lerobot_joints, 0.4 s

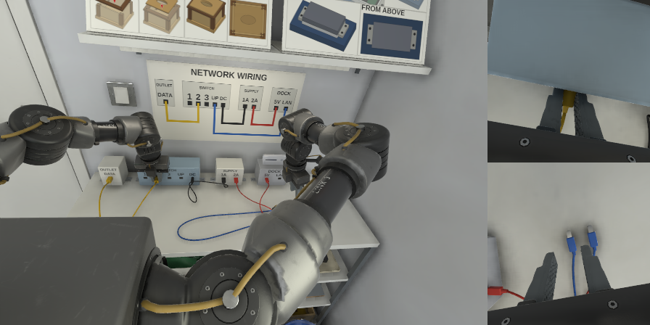R joints 108 52 -121 78 -79 -1 13, 553 -559 103, 5 -25 -97, -98 -20 0, 31. L joints 94 -19 -125 40 -61 14 -23, 680 -35 52, 30 2 -95, 1 -100 -1, 15. Torso joints 685. Base. Camera -46 -238 654, 81 -15 -57, -11 -99 11
{"right_j1.pos": 107.6, "right_j2.pos": 52.1, "right_j3.pos": -121.4, "right_j4.pos": 78.4, "right_j5.pos": -78.6, "right_j6.pos": -0.5, "right_j7.pos": 13.4, "right_grip.pos": 29, "left_j1.pos": 94.4, "left_j2.pos": -18.6, "left_j3.pos": -124.7, "left_j4.pos": 40.4, "left_j5.pos": -60.9, "left_j6.pos": 13.6, "left_j7.pos": -23.3, "left_grip.pos": 14, "t1.pos": 684.5, "forward.pos": 0.0, "left.pos": 0.0, "turn_left.pos": 0.0}

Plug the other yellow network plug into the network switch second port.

{"right_j1.pos": 107.6, "right_j2.pos": 52.1, "right_j3.pos": -121.4, "right_j4.pos": 78.4, "right_j5.pos": -78.6, "right_j6.pos": -0.5, "right_j7.pos": 13.4, "right_grip.pos": 29, "left_j1.pos": 94.4, "left_j2.pos": -18.5, "left_j3.pos": -124.5, "left_j4.pos": 40.5, "left_j5.pos": -61.0, "left_j6.pos": 13.9, "left_j7.pos": -23.3, "left_grip.pos": 28, "t1.pos": 684.5, "forward.pos": -0.3, "left.pos": 0.0, "turn_left.pos": 0.0}
